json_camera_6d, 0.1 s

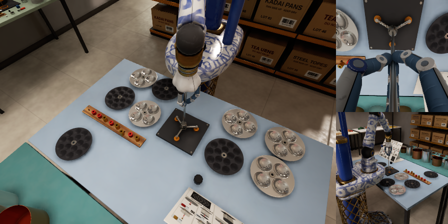R 64 -41 655, 3 57 82, 49 71 -51, 2, tips 0 -8 146, 10 3 147, -7 7 146. Base. Camera 1515, -3 -58 -82
{"arm": {"position": [0.064, -0.041, 0.655], "rotation": [0.873, -0.415, 0.257, 0.487, 0.708, -0.511], "gripper": 0.002, "thumb": [0.000, -0.008, 0.146], "index": [0.010, 0.003, 0.147], "middle": [-0.007, 0.007, 0.146]}, "base": [0.000, 0.000, 0.000]}

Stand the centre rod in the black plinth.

{"arm": {"position": [0.062, -0.040, 0.655], "rotation": [0.999, -0.036, -0.016, 0.020, 0.820, -0.573], "gripper": 0.000, "thumb": [0.000, 0.002, 0.141], "index": [-0.007, 0.000, 0.138], "middle": [0.004, -0.006, 0.137]}, "base": [0.000, 0.000, 0.000]}
